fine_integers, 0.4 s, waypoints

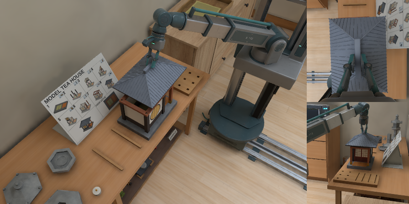R 611 -422 320, 42 0 -91, 0 -100 0, 16. Base. Camera 1378 114 1182, -52 -35 -78, -56 83 0
61143,-42183,31999,-30672,-55,-6774,1556,0,0,0

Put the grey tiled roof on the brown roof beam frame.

67239,-39934,32007,-30641,-74,-6833,38,1,8,0
